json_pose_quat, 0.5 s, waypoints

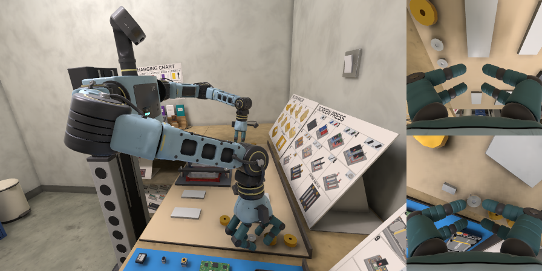R 519 -353 12, 7 -12 -99, 87 50 0, 22, tips 19 -19 109, 19 19 110, -19 19 109, -19 -19 109. L 471 265 49, -14 0 -99, 0 -100 0, 22, tips 19 19 109, 19 -19 109, -19 -19 109, -19 19 109. Base. Camera 494 -720 410, -21 93 -29, 98 19 -9
{"right": {"position": [0.519, -0.353, 0.012], "rotation": [0.059, 0.501, 0.863, -0.036], "gripper": 0.022, "thumb": [0.019, -0.019, 0.109], "index": [0.019, 0.019, 0.110], "middle": [-0.019, 0.019, 0.109], "ring": [-0.019, -0.019, 0.109]}, "left": {"position": [0.471, 0.265, 0.049], "rotation": [0.002, 0.998, -0.002, -0.069], "gripper": 0.022, "thumb": [0.019, 0.019, 0.109], "index": [0.019, -0.019, 0.109], "middle": [-0.019, -0.019, 0.109], "ring": [-0.019, 0.019, 0.109]}, "base": [0.000, 0.000, 0.000]}

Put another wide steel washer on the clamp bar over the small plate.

{"right": {"index": [0.019, 0.019, 0.109], "middle": [-0.019, 0.018, 0.108]}, "left": {"position": [0.490, 0.332, 0.039], "rotation": [-0.001, 0.998, -0.002, -0.067], "thumb": [0.019, 0.018, 0.109]}}
